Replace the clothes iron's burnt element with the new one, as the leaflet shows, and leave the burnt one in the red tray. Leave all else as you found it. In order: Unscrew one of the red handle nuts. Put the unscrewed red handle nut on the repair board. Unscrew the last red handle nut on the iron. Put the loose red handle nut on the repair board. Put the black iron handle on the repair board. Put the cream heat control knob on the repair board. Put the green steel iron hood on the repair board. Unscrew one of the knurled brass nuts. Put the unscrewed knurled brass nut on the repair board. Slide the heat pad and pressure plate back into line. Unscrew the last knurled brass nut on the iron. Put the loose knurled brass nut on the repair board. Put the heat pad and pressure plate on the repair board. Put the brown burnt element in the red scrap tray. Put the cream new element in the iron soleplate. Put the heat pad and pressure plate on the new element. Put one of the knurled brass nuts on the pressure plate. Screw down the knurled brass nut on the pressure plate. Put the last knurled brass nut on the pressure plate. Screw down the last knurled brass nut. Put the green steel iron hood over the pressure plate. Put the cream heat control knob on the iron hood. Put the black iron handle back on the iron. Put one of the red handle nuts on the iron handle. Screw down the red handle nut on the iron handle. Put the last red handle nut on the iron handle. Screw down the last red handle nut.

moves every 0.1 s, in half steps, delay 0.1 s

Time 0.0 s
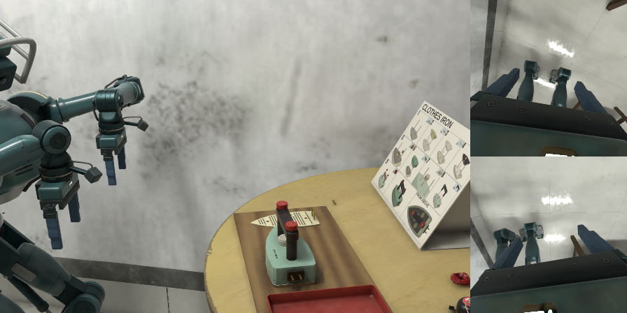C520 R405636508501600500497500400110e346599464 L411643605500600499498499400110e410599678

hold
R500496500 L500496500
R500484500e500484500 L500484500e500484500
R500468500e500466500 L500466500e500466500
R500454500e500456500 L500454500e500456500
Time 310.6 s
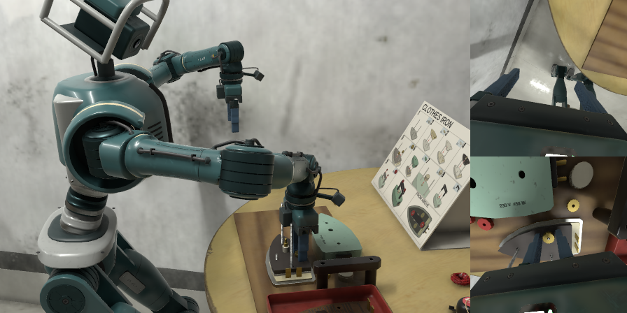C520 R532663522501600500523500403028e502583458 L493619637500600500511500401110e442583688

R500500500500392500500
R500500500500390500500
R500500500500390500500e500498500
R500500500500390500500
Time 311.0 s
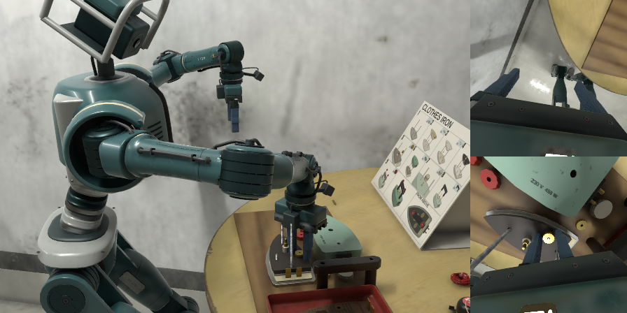C520 R532663522501600500582499443028e502584458 L493619637500600500511500401110e442583688

R500500500500390500500e500498500
R500500500500396500472
R501500502500436500500
R500500500500478500500
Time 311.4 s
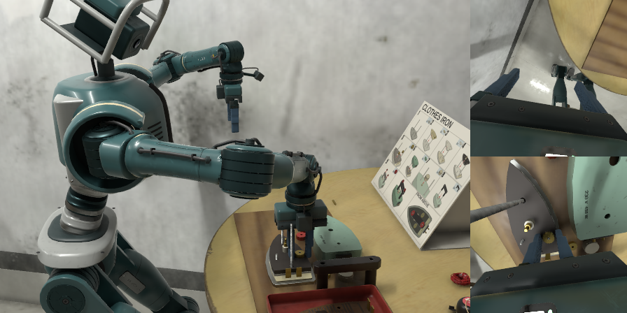C520 R532663522500600500598500521026e502583458 L493619637500600500511500401110e442583688

R500500500
R500500500500508500500
R500500500500546500500e499496498
R500500500500588500500
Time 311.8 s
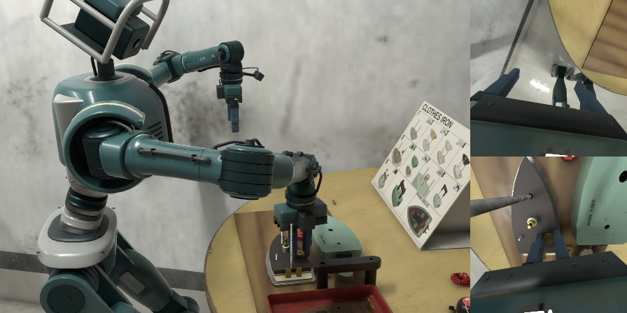C520 R532663522500600500596500529020e502583458 L493619637500600500511500401110e442583688

R500500500500606500500e499498498
R500500500500610500500
R500500500500610500500e500500500
R500500500498610501500
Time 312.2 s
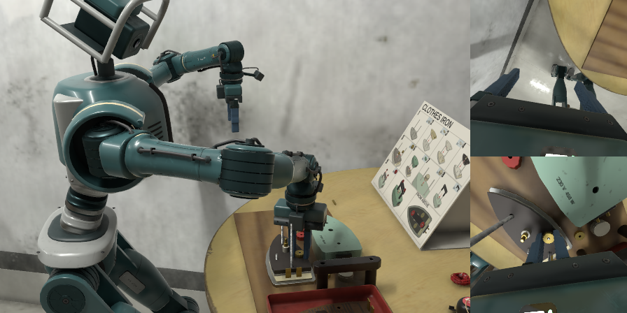C520 R532663522501600500590499457020e502583458 L493619637500600500511500401110e442583688

R500500500498612501500e500500500
R500500500500604500510
R500500500500564500508
hold
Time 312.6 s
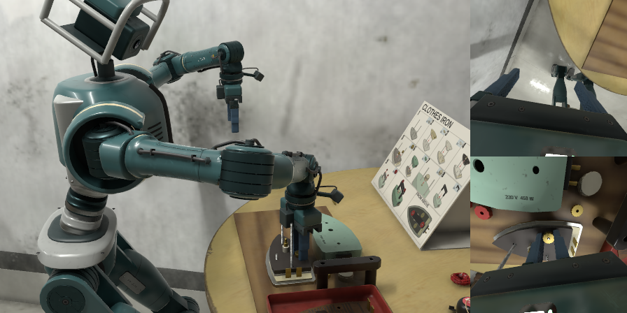C520 R532663522501600500531500405022e502584458 L493619637500600500511500401110e442583688

hold
R500500500500492500500
R500500500500454500500e501492502
R500500500500412500500
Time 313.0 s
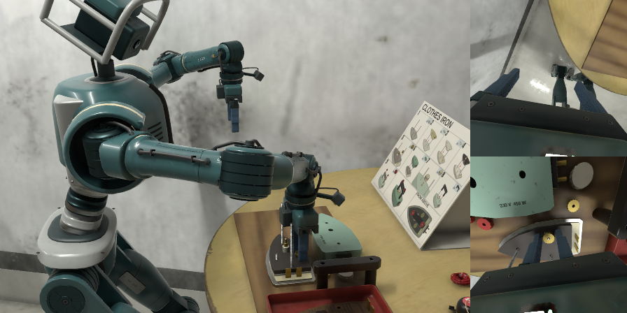C520 R533663522501600500523500403028e502584458 L493619637500600500511500401110e442583688

R500500500500394500500
R500500500500390500500e499500498
R500500500500390500500
R500500500500390500500e500498500
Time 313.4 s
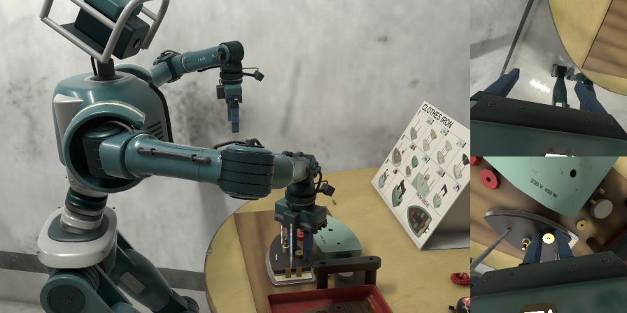C520 R533663522501600500583499444028e502583458 L493619637500600500511500401110e442583688

R500500500502390499500
R500500500502396499472e500498500
R500500500500434500500
hold
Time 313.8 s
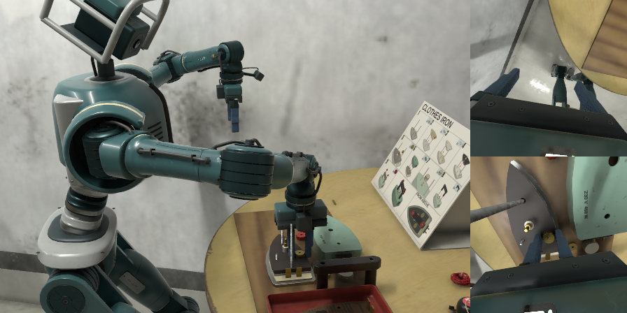C520 R532663522501600500598499521023e502583458 L493619637500600500511500401110e442583688

hold
R500500500500508500500
R500500500500546500500
R500500500500588500500e500500500
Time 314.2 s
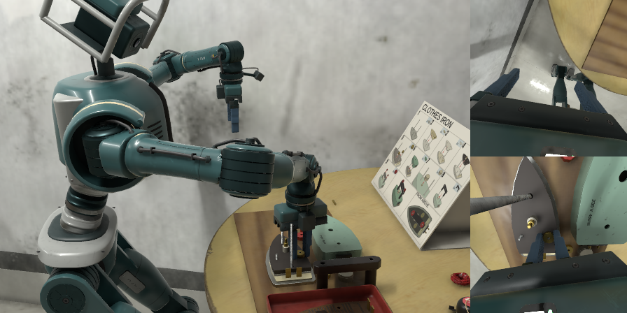C520 R532663522501600500596500529020e502583458 L493619637500600500511500401110e442582688

R500500500500608500500 Le502504499
R500500500498610501500e501500502
R500500500498610501500
R500500500500610500500e501498502
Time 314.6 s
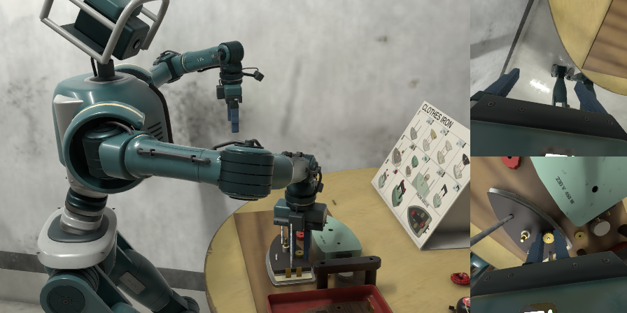C520 R532663522501600500590499457020e502583458 L493619637500600500511500401110e442583688

R500500500500610500500
R500500500500604500510e500500500
R500500500500564500508
R500500500500522500500
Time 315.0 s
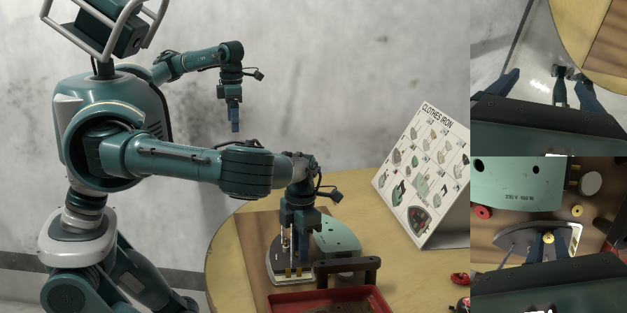C520 R532663522501600500530499405026e502583458 L493619637500600500511500401110e442582688

hold
R500500500500492500500
R500500500500452500500
R500500500500412500500e500496500
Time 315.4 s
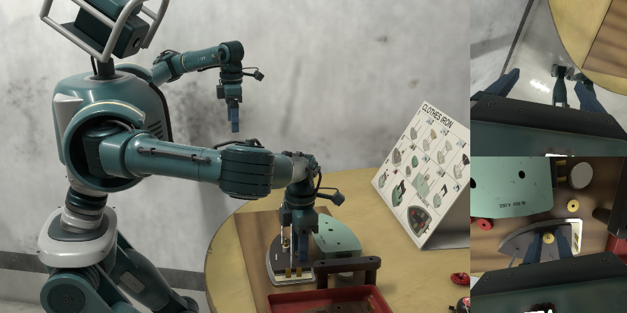C520 R533663522501600500523499403028e502583458 L493619637500600500511500401110e442582688

R500500500500394500500
R501500502500390500500
R500500500500390500500e500498500
R500500500500390500500 Le504506498
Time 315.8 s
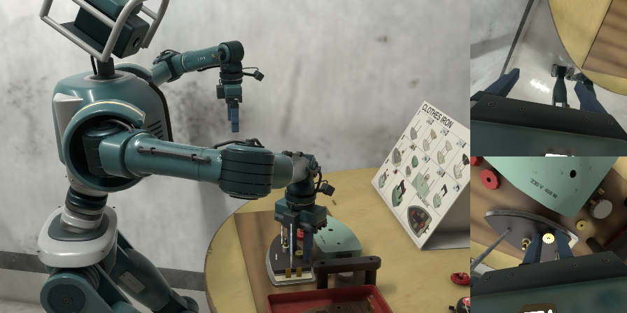C520 R533663522501600500583499444028e502583458 L493619637500600500511500401110e442582688

R498500501500390500500e501498502
R500500500500396500472
R500498500500434500500
R500502500
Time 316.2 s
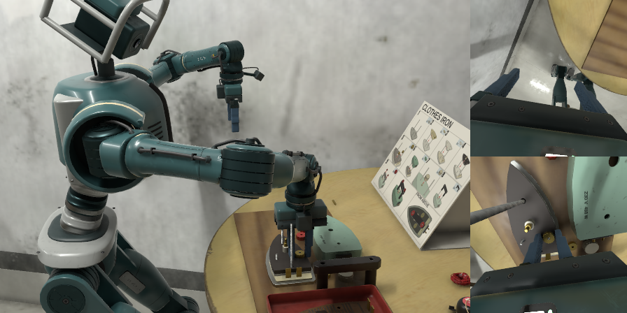C520 R532663522500600500598500521023e502583458 L493619637500600500511500401110e442582688

hold
R500502500500508500500
R500502500500546500500e499498498
R500502500500588500500
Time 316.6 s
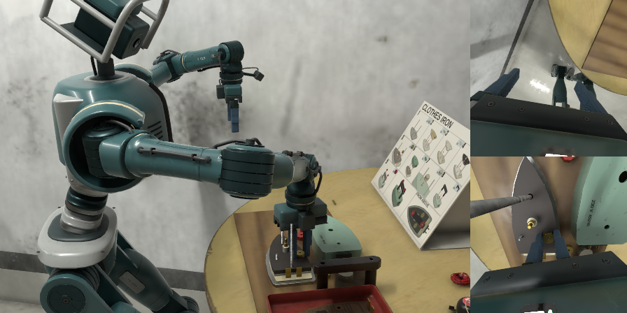C520 R532663522500600500596500529021e502583458 L493619637500600500511500401110e442582688

R500502500500608500500e499500498
R500502500500612500500
R500502500500610500500e500500500
R500502500500610500500
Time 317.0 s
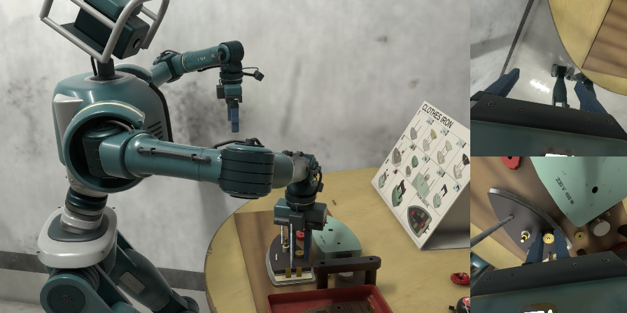C520 R533663522501600500590499457021e502583458 L493619637500600500511500401110e442582688

R500502500498610501500e501498502
R500502500498604501500
R500502500500564500500
R500502500500522500500
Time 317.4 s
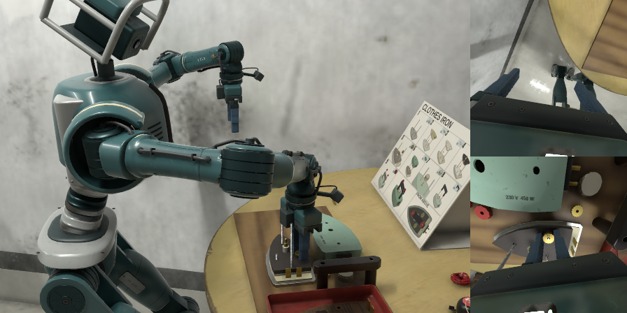C520 R533663522501600499531499405021e502583458 L493619637500600500511500401110e442583688

hold
hold
R498502501500500500510
R498502501500500500507
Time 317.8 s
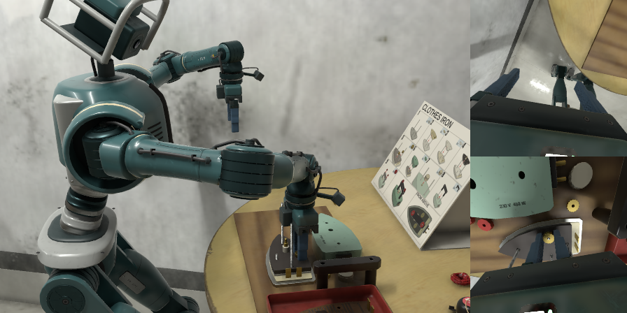C520 R533663522501600500521499402021e502583458 L493619637500600500511500401110e442583688

R500500500
hold
R502498499500492500500
R500500500500454500500
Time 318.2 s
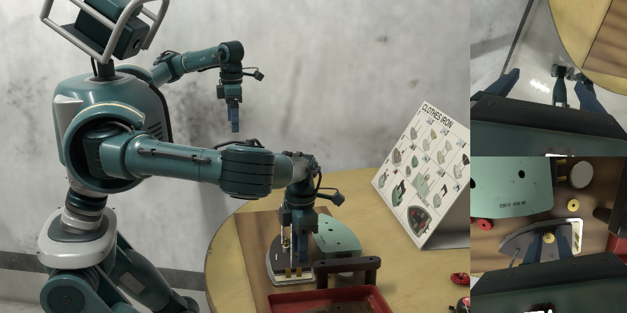C520 R532663522501600500521499402028e502583458 L493619637500600500511500401110e442583688

R500500500500412500500e499498498
R500500500500392500500
R500500500500390500500e500496500
R500500500500390500500
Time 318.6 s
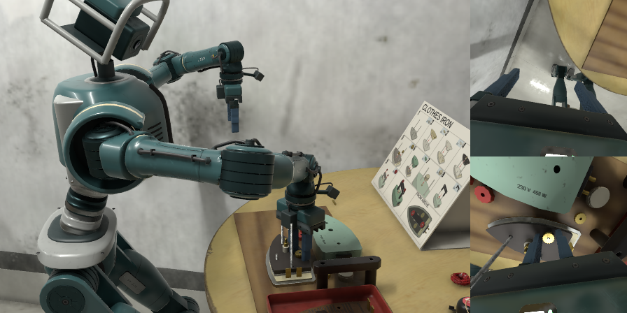C520 R532663522501600500569499428028e502584458 L493619637500600500511500401110e442583688

R500500500502390499500e500498500
R500502500500390500500
R500500500500396500496
R500500500500436500500
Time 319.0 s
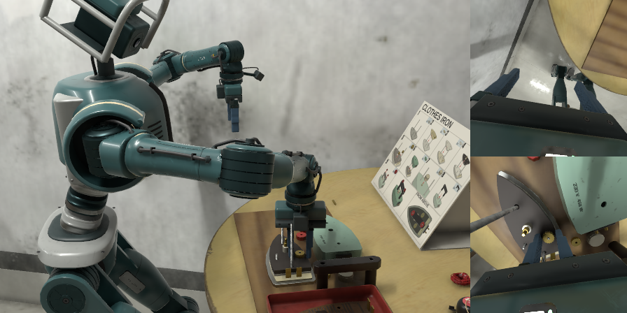C520 R532663522501600500600499503028e502583458 L493619637500600500511500401110e442582688

R500500500500478500500e500496500
R500500500500496500496
hold
R500500500500502500496
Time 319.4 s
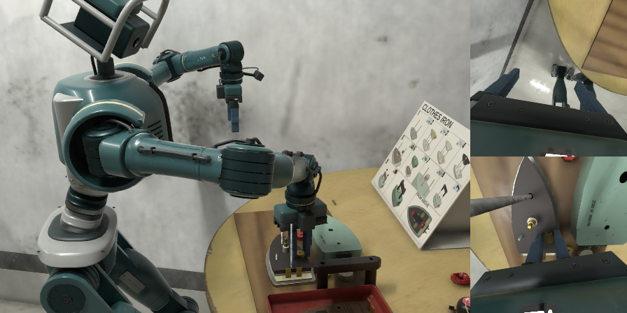C520 R532663522501600500595499531022e502583458 L493619637500600500511500401110e442582688

hold
hold
R500500500500508500500
R500500500500546500500
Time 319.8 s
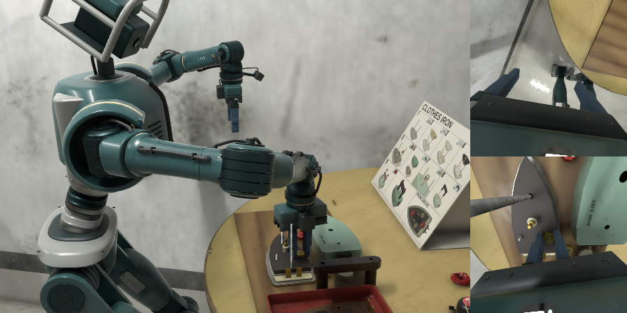C520 R532663522501600500595499531021e502583458 L493619637500600500511500401110e442582688

R500500500500588500500e499500498
R500500500500606500500
R500500500500610500500e499496503
R500500500500610500500
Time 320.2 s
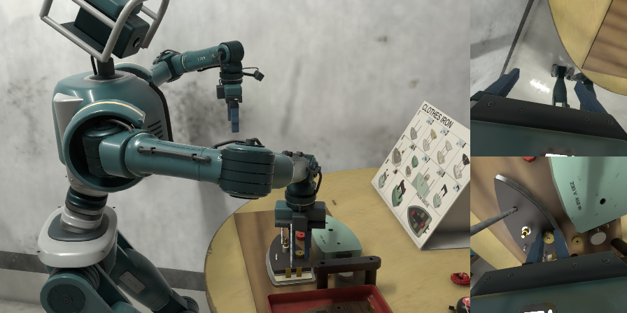C520 R532663522501600500597499477021e502583458 L493619637500600500511500401110e442582688

R500500500500610500500
R500500500500610500500
R500500500500604500510e501496502
R500500500501566502507
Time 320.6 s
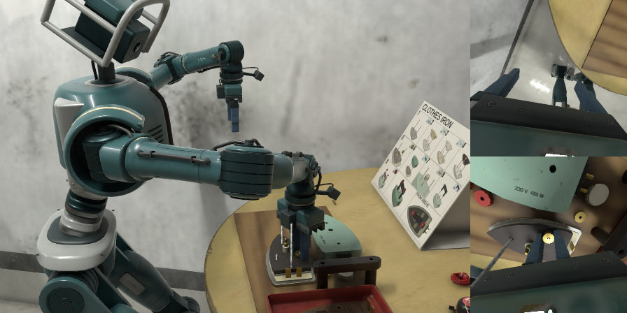C520 R533663522501600500548499412021e502584458 L493619637500600500511500401110e442584687

hold
hold
R500500500500492500500
R500500500500454500500
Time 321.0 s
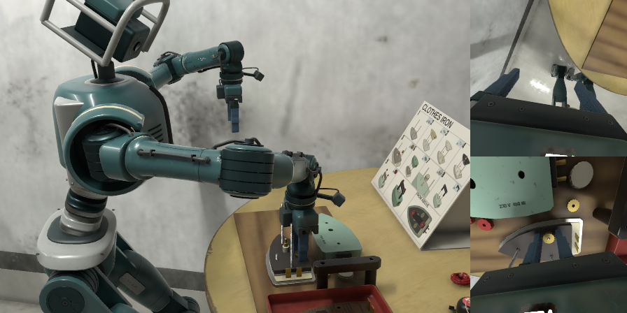C520 R533663522501600500521500402028e502583458 L493619637500600500511500401110e442584687

R500500500499412498500
R500500500499392498500e502494504
R498500501500390500500
R500500500500390500500
